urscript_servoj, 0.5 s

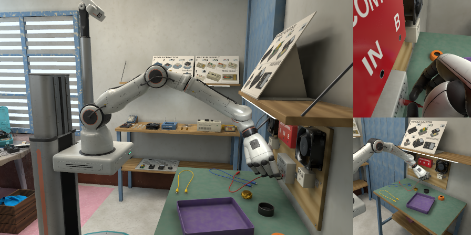R joints -1 52 68 -61 52 125, 890 -94 896, 55 11 -83, -7 -98 -18, 0, tips 21 52 155, 26 79 159, 9 64 89, -14 61 79, -31 59 72. Torso joints 517. Base. Camera 610 -1060 1297, -14 97 -18, 99 15 1
servoj([-0.0172, 0.9073, 1.1787, -1.0569, 0.8990, 2.1872])
rq_move(255)
set_thumb([0.021, 0.052, 0.155])
set_index([0.026, 0.079, 0.159])
set_middle([0.009, 0.064, 0.089])
set_ring([-0.014, 0.061, 0.079])
set_little([-0.031, 0.059, 0.072])
set_torso([0.517])
set_base([0.000, 0.000, 0.0000])

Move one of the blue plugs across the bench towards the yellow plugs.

servoj([-0.0163, 0.8748, 1.2231, -1.0625, 0.8891, 2.2016])
rq_move(231)
set_thumb([0.023, 0.043, 0.155])
set_index([0.025, 0.090, 0.157])
set_middle([0.009, 0.063, 0.098])
set_ring([-0.014, 0.058, 0.087])
set_little([-0.030, 0.057, 0.079])
set_base([0.000, 0.000, 0.0001])
